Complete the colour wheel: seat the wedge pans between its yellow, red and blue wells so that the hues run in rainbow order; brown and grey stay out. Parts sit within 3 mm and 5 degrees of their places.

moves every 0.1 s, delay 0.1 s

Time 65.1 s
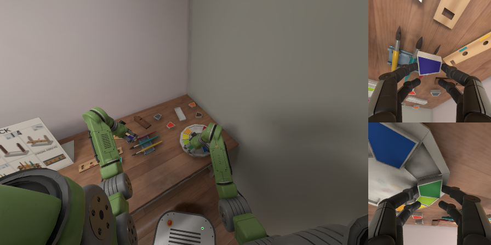C549 R506666349462588528440500420043t518471647i518530647m482527646r482472647e542638260 L415654359521593529419500558043t518529647i518470647m482473646r482527646e434625277

R500500499
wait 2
Rt500501500i500498500 L509499499499500500500
Rt500501500i500500501 L520499499
Rt500499500i500501500m500501500r500499500 L533499498
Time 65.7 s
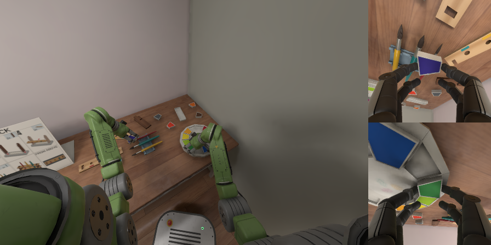C549 R506666349462588528440500420043t518471647i518530647m482527646r482472647e543638260 L418654359521594529419500558043t518529647i518470647m482473646r482527646e435625277

R501499499t500498500i500502500m500502500r500498500 L544499498
R501492499t500497500i500503500m500503500r500497500 L550499498
R504484500500501499500t500497500i500503500m500504500r500496500 L551499498
R514479502500505499500t500492500i500508500m500509500r500491500 L552499498
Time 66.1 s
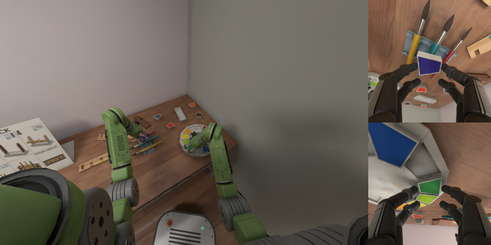C549 R506664349463588528440500420048t518469647i518533647m482529646r482470647e542638261 L437654358520594529419500558043t518529647i518470647m482473646r482527646e441628273

R526477505500510499500t500493499i500506499 L552499498
R536482505499514499500i500504499 L552499497
R541488505499516499500 L552498498
R543493504499517499500e508496499 L552499498500501500500
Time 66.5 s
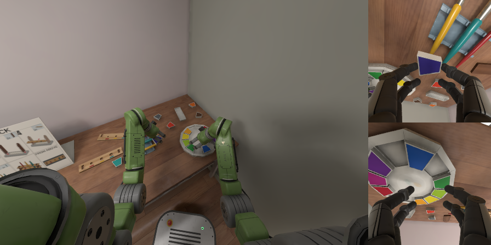C549 R517656351468589532430500429060t518462647i518538647m482537646r482463647e544636262 L457654358520594529419500558043t518529647i518470647m482473646r482527646e448630271

R543495502499518498500e508496498 L552499498
R543497500498518498500t500501500e508499498 L551499498
R543498497498517499500e508500498 L551499498
R542499495499517499500e507500496 L551499498
